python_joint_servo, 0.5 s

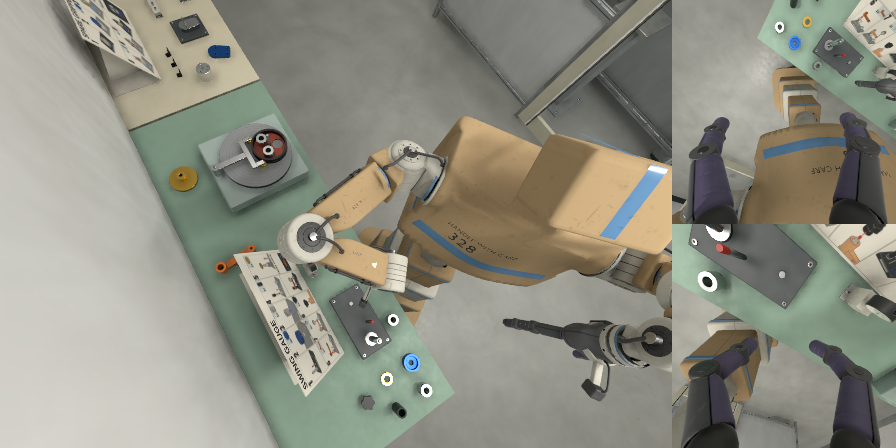R joints 102 30 -112 138 -70 0 -72, 235 -215 196, -9 0 -100, -7 -100 1, 60, tips 0 -39 146, 0 38 147. L joints 155 10 -99 98 -84 63 -94, 262 114 531, 0 0 -100, 0 -100 0, 126, tips 0 75 146, 0 -74 147. Torso joints 658. Base. Camera 420 -339 1144, -31 -3 -95, -40 91 10
right.servo_j([1.785, 0.527, -1.957, 2.403, -1.226, 0.003, -1.249])
right.gripper.move(0.060)
right.move_thumb(0.000, -0.039, 0.146)
right.move_index(0.000, 0.038, 0.147)
left.servo_j([2.702, 0.172, -1.734, 1.715, -1.469, 1.104, -1.636])
left.gripper.move(0.126)
left.move_thumb(0.000, 0.075, 0.146)
left.move_index(0.000, -0.074, 0.147)
torso.move(0.658)
base.move(0.000, 0.000, 0.000)

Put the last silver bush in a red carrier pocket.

right.servo_j([1.785, 0.532, -1.958, 2.408, -1.226, 0.001, -1.249])
right.gripper.move(0.061)
left.servo_j([2.704, 0.168, -1.732, 1.714, -1.469, 1.105, -1.633])
base.move(0.026, 0.038, 0.000)
